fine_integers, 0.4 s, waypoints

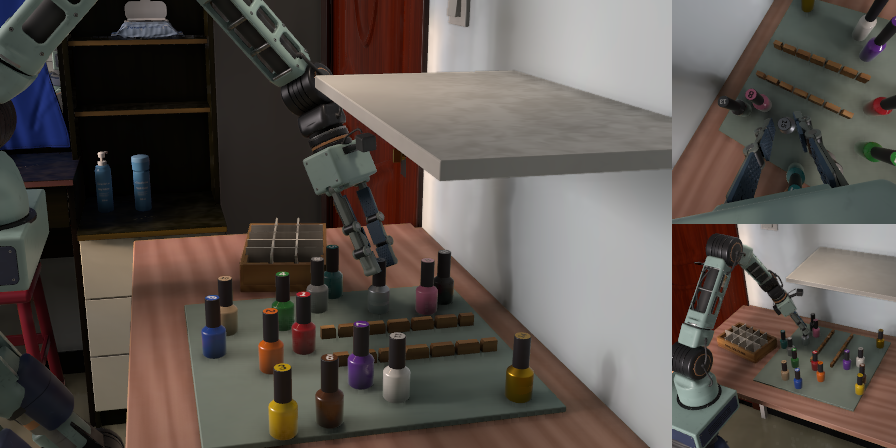R 612 -91 97, 31 -35 -88, -75 -66 0, 35. Base. Camera 290 -1277 536, 20 93 -30, 98 -21 0
61200,-9075,9745,26158,-11727,6532,3500,0,0,0

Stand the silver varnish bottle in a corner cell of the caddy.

61247,-9079,9393,26171,-11730,6560,3500,-2,-1,-1
